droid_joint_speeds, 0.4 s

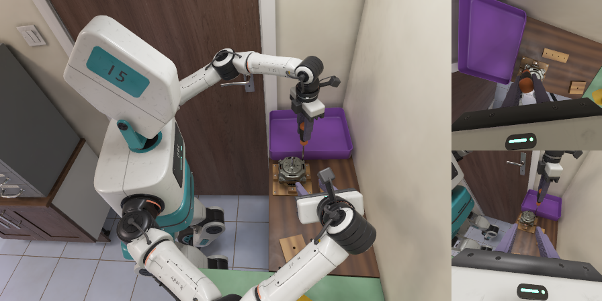R joints 90 50 -57 76 -54 94 -52, 504 -183 324, -1 77 -63, 100 0 0, 50. L joints 111 11 -96 55 -72 100 60, 563 88 230, 0 1 -100, 26 -96 0, 29. Torso joints 280. Base. Camera 347 -581 970, -6 66 -75, 99 -8 -15

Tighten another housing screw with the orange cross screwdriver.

[0.00, 0.00, 0.00, 0.00, 0.00, 0.00, 0.00, 0.61, -0.07, 0.03, 0.15, 0.02, -0.13, 0.06, -2.08, 1.00, 0.000, 0.000, 0.000, 0.000]
